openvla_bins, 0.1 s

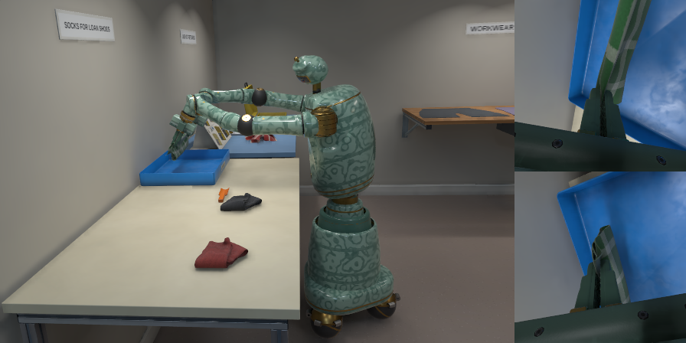R -355 -192 2193, -47 84 27, 88 47 5, 4. L -378 -130 1973, -47 84 27, 88 48 5, 4. Base. Camera 566, -4 -96 -27

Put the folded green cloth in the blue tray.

128 128 128 128 128 128 0 128 128 128 128 128 128 0 128 128 128
